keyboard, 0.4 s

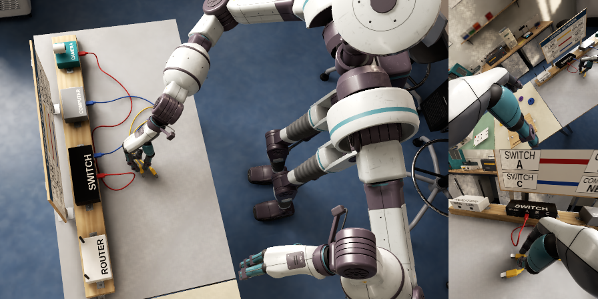R -89 1686 586, 11 87 -47, -99 4 -15, 0, tips 21 43 153, 25 70 155, 9 54 86. L 268 1184 176, 0 100 0, 99 0 13, 119, tips 21 14 152, 30 -130 154, 6 -130 154. Base. Camera 1711, 12 92 36, 99 -12 0

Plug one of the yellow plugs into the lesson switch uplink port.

R> r25 thumb 0 -7 3 index -1 8 3 middle 0 0 -4
